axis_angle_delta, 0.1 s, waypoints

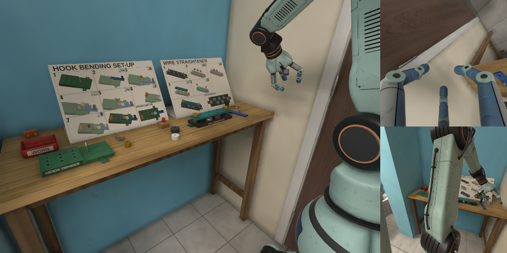R 251 -346 211, -29 -61 -74, 94 -3 -34, 55, tips 0 -41 147, 28 16 147, -29 16 147. Base. Camera 27 538 364, 59 -70 -41, -76 -65 2

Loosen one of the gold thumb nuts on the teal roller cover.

position: 1.0 -1.1 -1.4; rotation: -0.15 -0.69 -0.71 38.9; gripper: 2.7; thumb: 0.0 1.5 -0.3; index: -1.7 -1.0 -0.6; middle: 1.7 -1.0 -0.6
